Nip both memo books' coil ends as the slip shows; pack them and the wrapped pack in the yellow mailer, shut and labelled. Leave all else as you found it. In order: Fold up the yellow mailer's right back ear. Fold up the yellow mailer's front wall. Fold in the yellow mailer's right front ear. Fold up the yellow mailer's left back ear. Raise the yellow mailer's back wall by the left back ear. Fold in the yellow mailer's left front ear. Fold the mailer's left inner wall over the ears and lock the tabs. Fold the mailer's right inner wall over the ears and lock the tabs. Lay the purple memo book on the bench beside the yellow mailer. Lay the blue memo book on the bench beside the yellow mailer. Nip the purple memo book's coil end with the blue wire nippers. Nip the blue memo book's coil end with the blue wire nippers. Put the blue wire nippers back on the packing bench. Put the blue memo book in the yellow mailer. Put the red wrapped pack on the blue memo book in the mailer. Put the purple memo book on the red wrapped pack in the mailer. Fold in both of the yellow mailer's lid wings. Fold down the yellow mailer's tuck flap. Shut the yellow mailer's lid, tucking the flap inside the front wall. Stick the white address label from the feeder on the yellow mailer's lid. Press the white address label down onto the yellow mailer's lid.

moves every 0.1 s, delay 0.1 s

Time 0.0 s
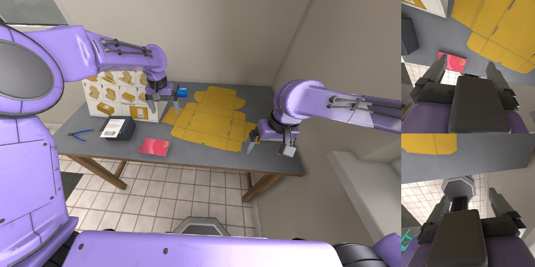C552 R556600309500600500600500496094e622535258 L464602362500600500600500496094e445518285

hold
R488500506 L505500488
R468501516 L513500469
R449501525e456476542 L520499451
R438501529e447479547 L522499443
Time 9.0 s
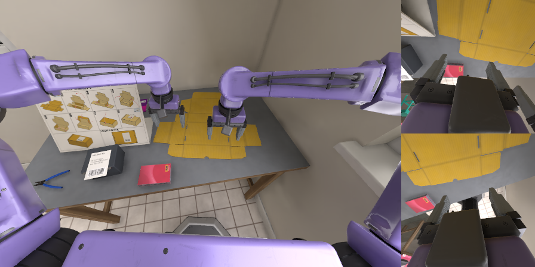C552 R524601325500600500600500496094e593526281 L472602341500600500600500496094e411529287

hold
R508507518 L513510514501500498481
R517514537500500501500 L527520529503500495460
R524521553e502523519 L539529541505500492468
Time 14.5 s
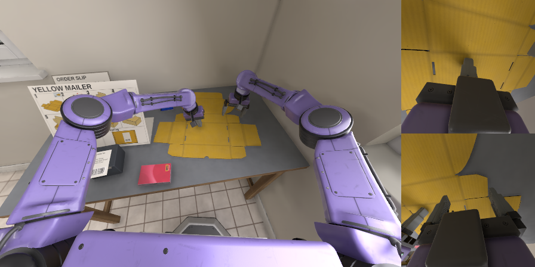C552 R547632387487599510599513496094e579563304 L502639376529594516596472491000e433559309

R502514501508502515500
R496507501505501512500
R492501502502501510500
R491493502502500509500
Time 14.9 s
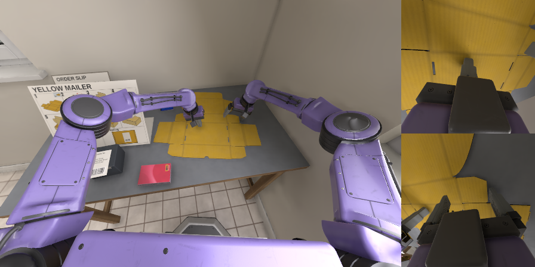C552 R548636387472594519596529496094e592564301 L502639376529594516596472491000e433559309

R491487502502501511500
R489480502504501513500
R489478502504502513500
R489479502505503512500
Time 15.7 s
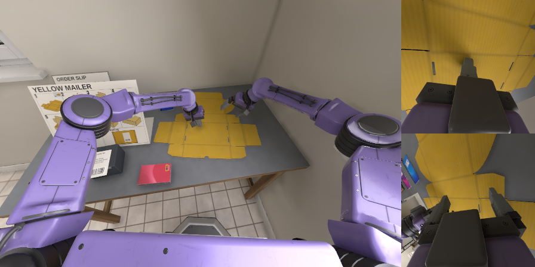C552 R540624387453584528587550496094e600562297 L502639376529594516596472491000e433559309

R479500503496499488481e471493513
R479505504494498483500e459493517
R479509503493498481477
R479514503494498482500
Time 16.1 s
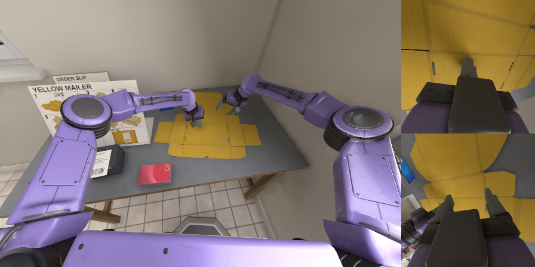C552 R533624387464590524593538496061e592559300 L502639376529594516596472491000e433559309

R479516503495499484489
R479520504496499487500
R481522504496499490495
R484524504496499493500
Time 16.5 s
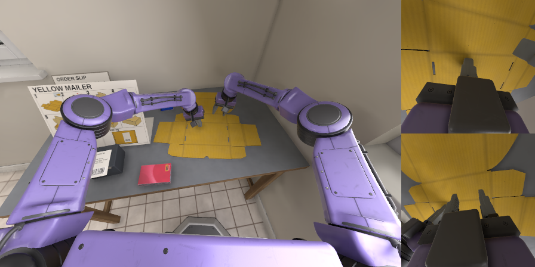C552 R526630388481596518598520496043e576560304 L502639376529594516596472491000e433559309

R489523503496500495500
R493517503498500497500
hold
hold
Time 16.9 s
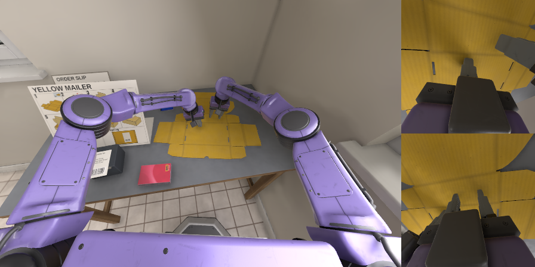C552 R522636388487598514599514496043e565566306 L502639376529594516596472492000e433559309

R501502501500500500497
hold
R502499501
R507489501502500503500
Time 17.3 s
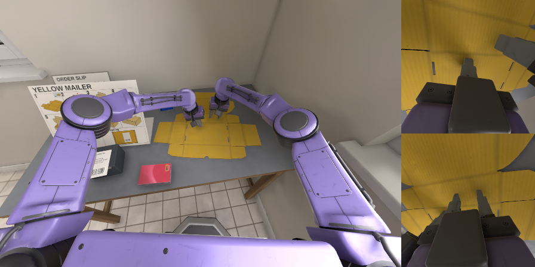C552 R522637388487598515599514496040e564566306 L502639376529594516596472491000e433559309

R515479500503500506500
R523475499504501508500
R528480500503501506497e540485492
R530493503499500499500
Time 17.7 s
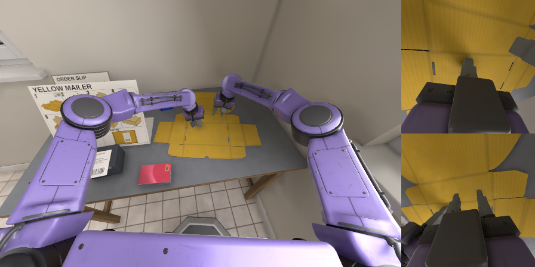C552 R527630388481596519598520496040e573561305 L502639376529594516596472491000e433559309

R529506507494499490500
R528515510490499483500
R525517511489499482500
R518512507492499486500
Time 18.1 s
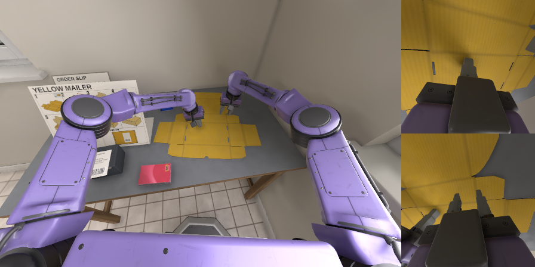C552 R537631390491599513599510495037e573563305 L502639376529594516596472491000e433559309

hold
R503503501
R501502502500500499483
R500502502
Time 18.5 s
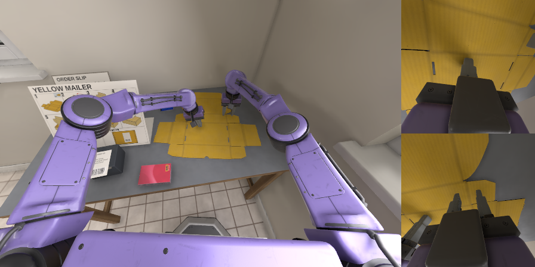C552 R541633391500600507600500496037e561570306 L502639376529594516596472491000e433559309

hold
hold
hold
R500501502499501500486
hold
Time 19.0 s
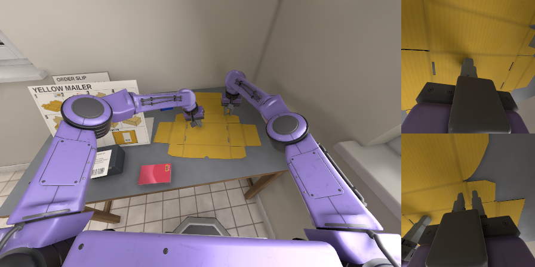C552 R541633391500600508600500496020e561570306 L502639376529594516596472491000e433559309

hold
R500501501500500500500
hold
hold
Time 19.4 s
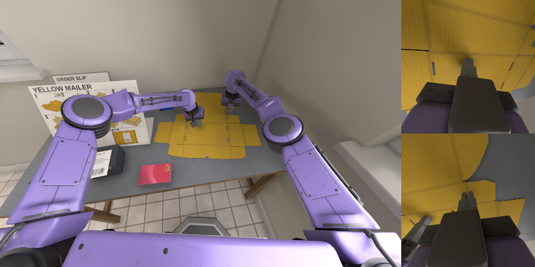C552 R541633391500600507600500495003e559571306 L502639376529594516596472491000e433559309

hold
hold
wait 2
R500502503
R500503503
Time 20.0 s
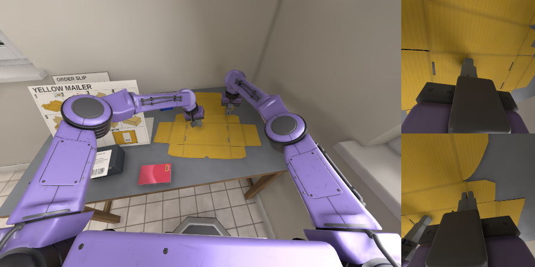C552 R541633391500600507600500495003e560571306 L502639376529594516596472491000e433559309

hold
hold
hold
hold
R514503494497500503540
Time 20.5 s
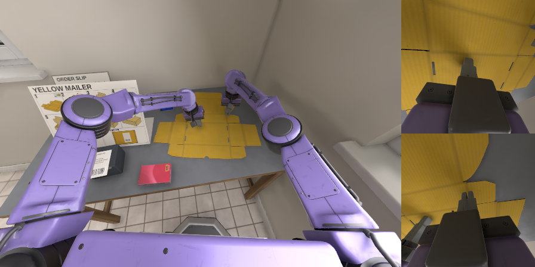C552 R541633391500600507600500495003e559572306 L502639376529594516596472491000e433559309

R527505488494500505540
R532509486494500506540
R524514489495500505540
R512518494497500503535
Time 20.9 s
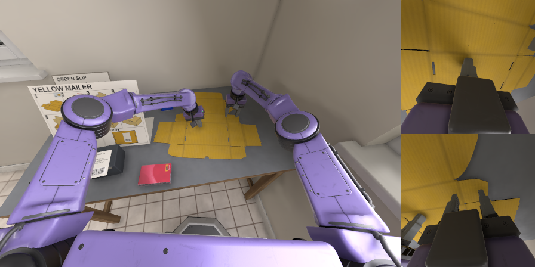C552 R547634388496600503600504495058e569569306 L502639376529594516596472491000e433559309

R504520498
R501515501
hold
R500504502
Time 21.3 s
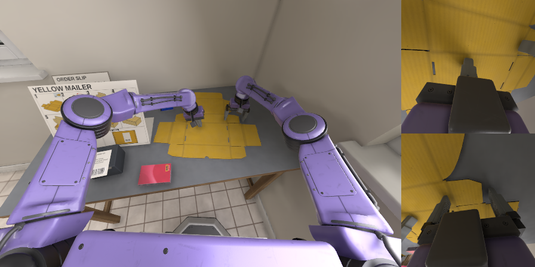C552 R550640386494600500600506495093e572571306 L502639376529594516596472491000e433559309

hold
hold
R495503502
R491502503
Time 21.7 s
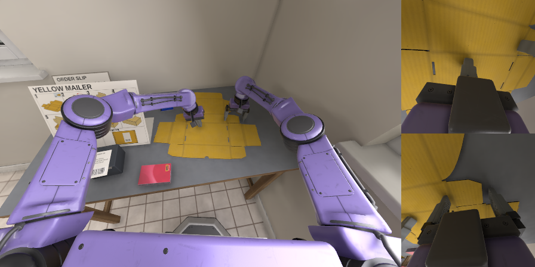C552 R550640387494600500600506495093e571571306 L502639376529594516596472491000e433559309

R488502503500499501500
R488502503
R492503503
hold
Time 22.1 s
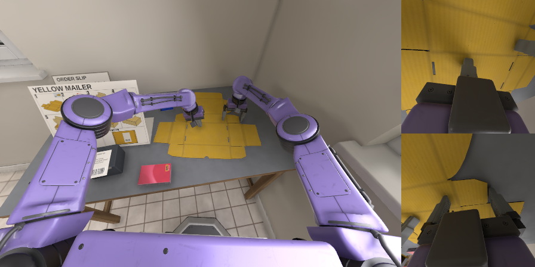C552 R547640387494600500600506496093e569572306 L502639376529594516596472491000e433559309

R498503502
hold
hold
hold
R497502502
R496502502
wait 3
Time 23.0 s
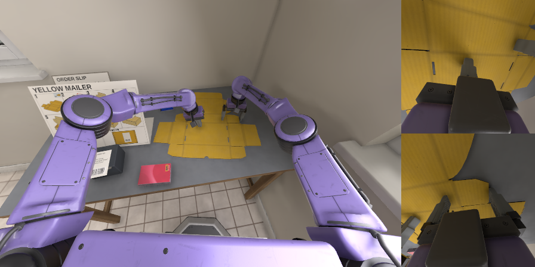C552 R546640387495600500600505496094e567572306 L502639376529594516596472491000e433559309

R496502502
hold
R496498502
R496494502
R495488502
R494485502
R492483502
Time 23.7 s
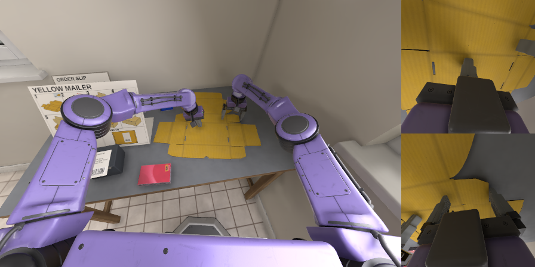C552 R546638387495600500600505496094e568571306 L502639376529595516596473492000e433559309

R490484502
R488485502
R489487502501500501500
R497494502504500503500
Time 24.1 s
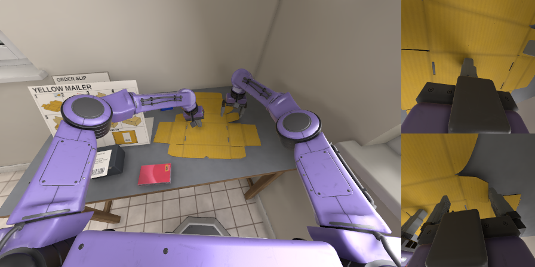C552 R544632387495600500600505496094e567568306 L502639376529595516596473491000e433559309

R507503502508501506500e543485494
R513514501511501511500
R514519501511501514500
R510516500508501512500
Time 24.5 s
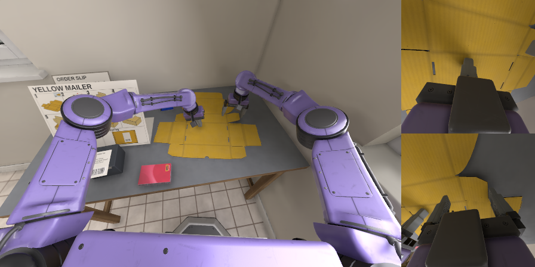C552 R546633387488599510599513496093e577563305 L502639376529594516596472491000e433559309

hold
hold
hold
hold
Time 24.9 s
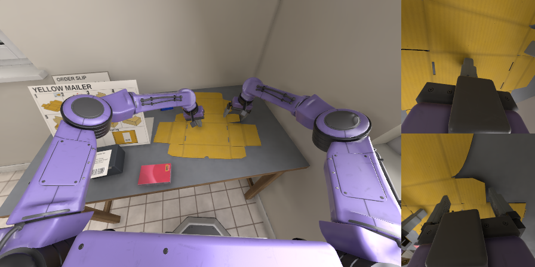C552 R548635387480597515598521496093e587563302 L502639376529594516596472491000e433559309

R500504500502501504500
R499506500504501509500
R496505500504501510500
R493501501502501510500
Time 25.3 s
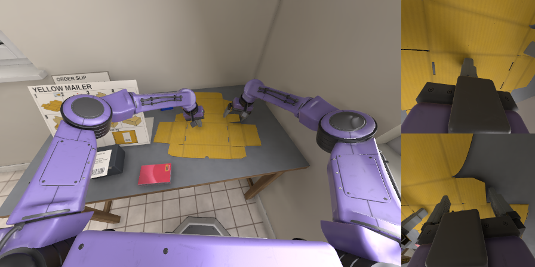C552 R548636387475595518596527496093e590563301 L502639376529594516596472491000e433559309

R490495501501501509500
R489489502502501511500
R490482502504501513500
R490478502505502514500
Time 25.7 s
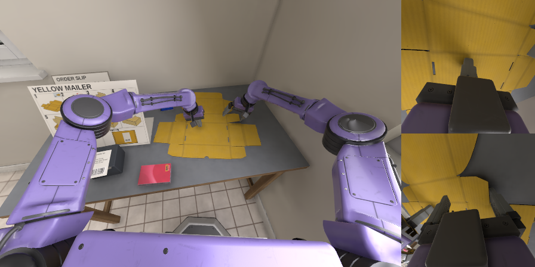C552 R546634386465591521593537495093e594564300 L502639376529594516596472491000e433559309

R487478502505502512500
R485482502505503509500
R483486502504502505500
R481490503503502502500
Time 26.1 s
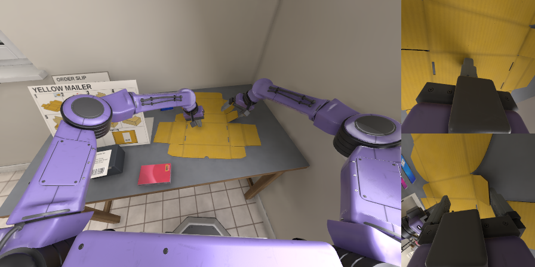C552 R541626387454585527587549496093e599562297 L502639376529594516596472491000e433559309

R480495503500500495500
R479500504496499488482e471493512
R478506504494498483500e459494517
R477510504493498482468
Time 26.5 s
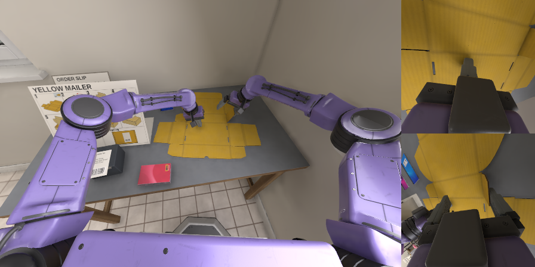C552 R535624387460588527590542495077e595559298 L502639376529594516596472491000e433559309

R478514504494498482500
R479517504495498484489
R480521504495499487500
R481523504496499490495
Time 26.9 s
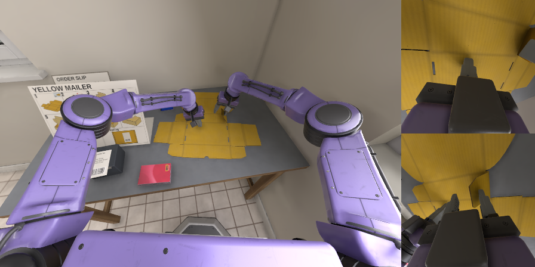C552 R528628388478595520597524495048e579559304 L502639376529594516596472491000e433559309

R484524504496500493500
R488523503497500495500
R493517503498500497500
R497510502
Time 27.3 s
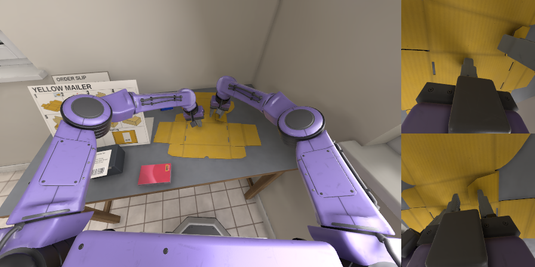C552 R522635388486598515599515495044e566565306 L502639376529594516596472491000e433559309

hold
R501502501500500500497
hold
R502500502
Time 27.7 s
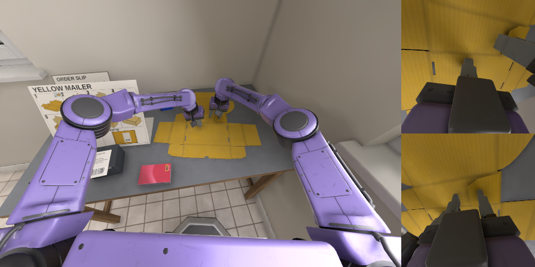C552 R522637388487598515599514495040e564567306 L502639376529594516596472491000e433559309

R507490501501500503500
R515479500503500505500
R523474499504501508500
R528480499503501506500
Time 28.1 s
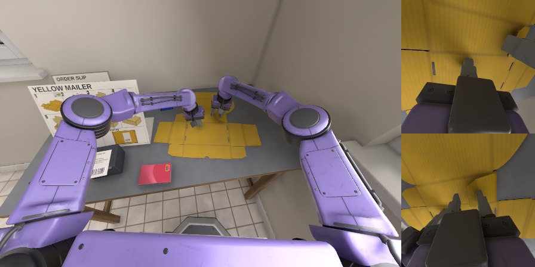C552 R525632388484597517598517495041e569564306 L503639376529594516596472491000e433559309

R530494503499500499497
R529506507494499490496
R528515511490499483500
R526517511489499482500
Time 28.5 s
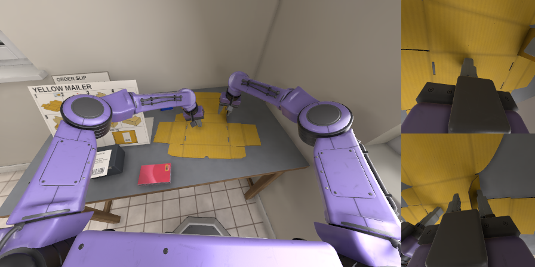C552 R535630389486598516599515495041e576560304 L502639376529594516596472491000e433559309

R518513507492499486500
hold
hold
R501502501500500499483
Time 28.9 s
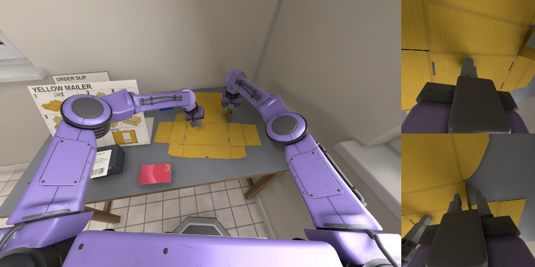C552 R541633391500600507600500496037e561570306 L502639376529594516596472492000e433559309

hold
R500501502
hold
R499501502500501500487
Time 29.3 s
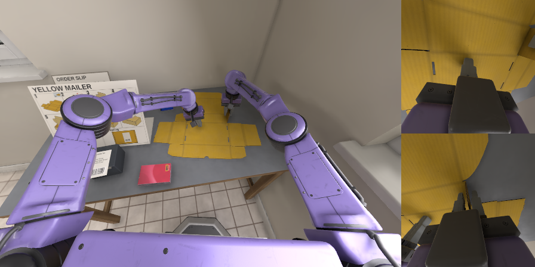C552 R541633391500600507600500496020e561570306 L502639376529594516596472491000e433559309

hold
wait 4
L500506500
L499500500
L499495500e498499500
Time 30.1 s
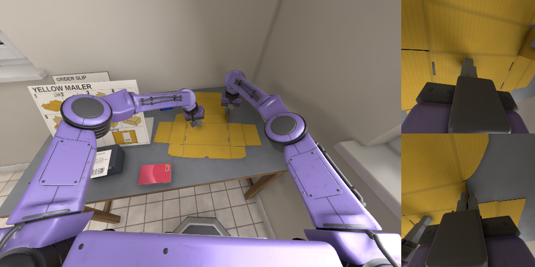C552 R540633391500600507600500495007e560570306 L502639376529594516596472491000e433559309

R501501501500500500500 L500491500
R504501499 L503491497
R507501495500499500500 L506494494500499500500
R511501492500498500500 L511498489500498500500
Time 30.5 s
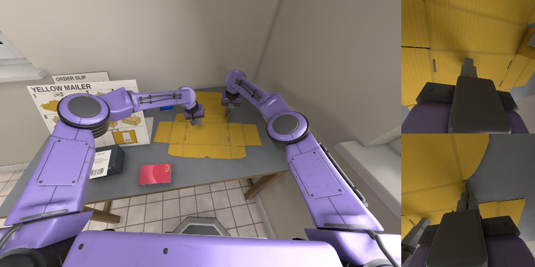C552 R541633390500600507600500495007e562569306 L503636374528595515596473491000e433558308

R513501490499497500500 L514500487500497500500
R514501490499496500500e527489496 L516500485500497500500
R513501489500496500500 L515500486500496500500
R512501490500497500500 L514500487
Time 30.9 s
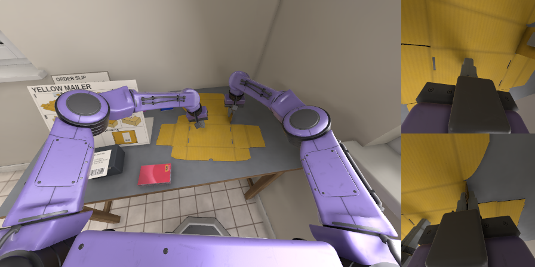C552 R545633388500600507600500499007e570564305 L507636370528595516596473495000e434555308

R510501491500497500500 L511501489500497500500
R507501494 L507500493
R503501498500499500515 L503501496
L501504499
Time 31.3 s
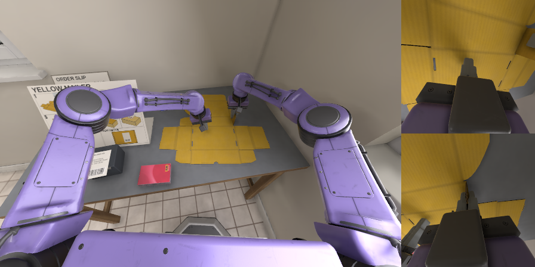C552 R548633385500600507600500502010e577561304 L510636367527595517596473498000e436552307

R500501500500500500518 L501509500
L500512500
L500513500
L500509500
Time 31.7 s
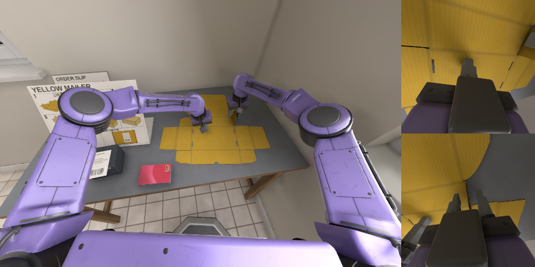C552 R548633385500600507600500502040e578561304 L511639367528595517596472498000e437553307

R500497501
R500479502
R499461501499499500505
R498458493500493499500
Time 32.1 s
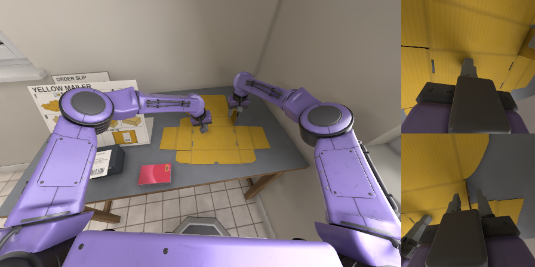C552 R548630385500600507600500502040e578560304 L511639367528595517596472498000e437553308

R496471483499487499506
R495488475499481499500e525482489
R495497470499478499506e528487488 Le499505502
R494502468500477499500e529490488
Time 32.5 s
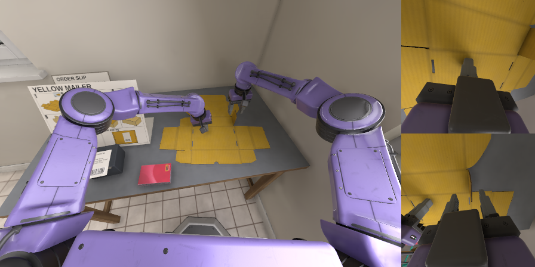C552 R547620379500600507599499517056e582552301 L511639367528594517596472498000e437554308

R494503467500476498505
R493503466499476498500
R493503467499476498506
R493503467499477499500
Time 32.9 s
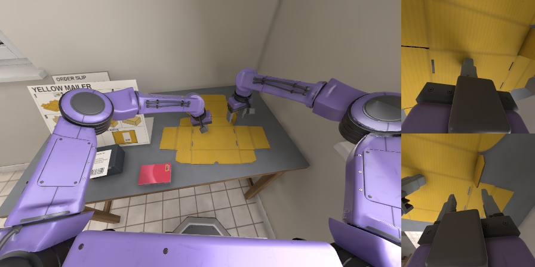C552 R545620368500600508590497544067e591548297 L511639367528594517596472498000e437554308

R493503467499477499506e520498489
R494503467499477499500
R494504467499477498505
R494503468499476498500
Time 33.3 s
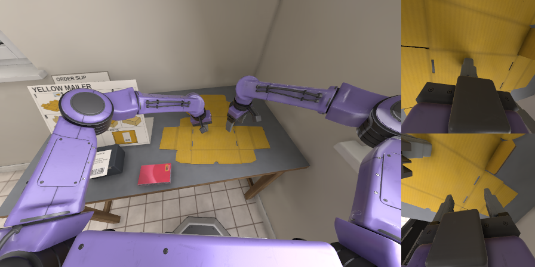C552 R543621356499600507575495566078e598547293 L511639367528594517596472498000e437554308

R493504467499476498506
R493503467499476498500e514502492
R494503467499477498505
R494503468499477498500
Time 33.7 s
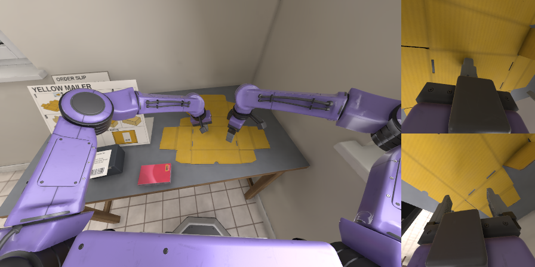C552 R541622344500600507553494585089e603546289 L511639367528594517596472498000e437554308

R494505468499477499503
R494510470499477499500
R493516472499477499500
R493523475499477498500e505514502
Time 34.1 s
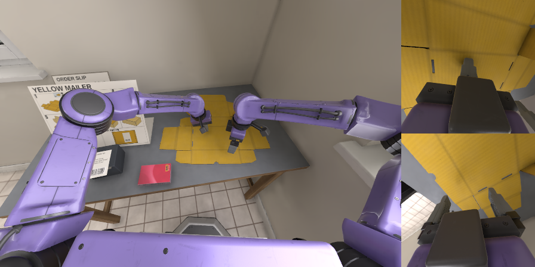C552 R539624333500600507528494596092e607547287 L511639367528594517596472498000e437554308

R493528477499478498500
R495530482499481499500
R496529487500485499500
R498527493
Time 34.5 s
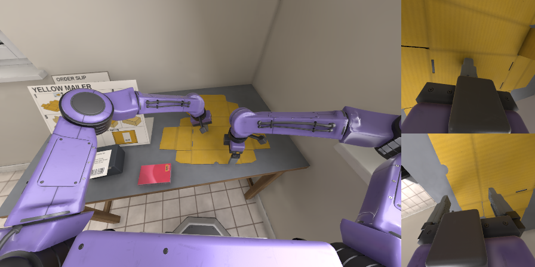C552 R536633326500600506503494600092e609552288 L511639367528594517596472498000e437554308

R499524497500496500500
R500516500
R500508501
R500503501
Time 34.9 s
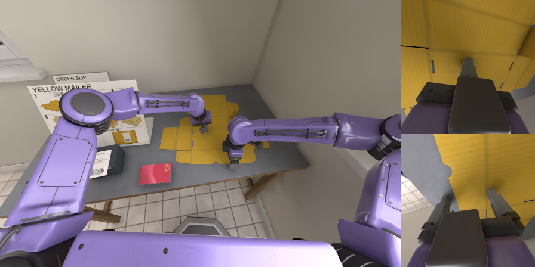C552 R536640324500600506498494600092e608555289 L511639367528594517596472498000e437554308

hold
hold
R499502508500501500500 L500510500
R498501513501502500500 L500512500
R498501516
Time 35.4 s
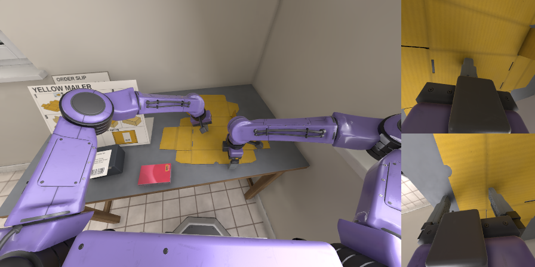C552 R536640325500600505498495600092e608555290 L511639368528594518596472498000e436554309

R499502514e497504503
R500502510e499505502
hold
hold
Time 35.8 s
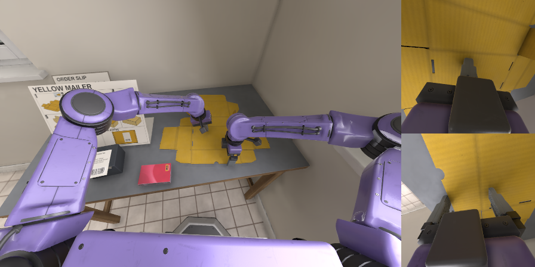C551 R535640328500600505499495600093e606556291 L511639368528594518596472498000e437554309

hold
R500502505
R500502506
hold
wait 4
